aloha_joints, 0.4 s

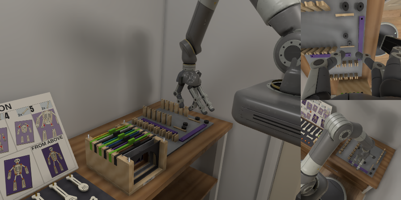R joints 7 40 -7 112 -1 35 148, 535 -111 138, -3 0 -100, -100 -6 3, 30, tips 0 -29 176, 30 120 161, 0 24 177, -30 122 160. Torso joints 885. Base. Camera -159 740 559, 70 -62 -35, -65 -76 4
[0.126, 0.697, -0.119, 1.960, -0.018, 0.610, 2.585, 0.20, 0.000, -0.029, 0.176, 0.030, 0.120, 0.161, 0.000, 0.024, 0.177, -0.030, 0.122, 0.160, 0.885, 0.000, 0.000, 0.000]

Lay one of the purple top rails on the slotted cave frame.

[0.132, 0.787, -0.112, 1.942, 0.026, 0.523, 2.592, 0.22, 0.000, -0.029, 0.176, 0.030, 0.125, 0.156, 0.000, 0.027, 0.178, -0.030, 0.125, 0.157, 0.885, 0.000, 0.000, 0.000]
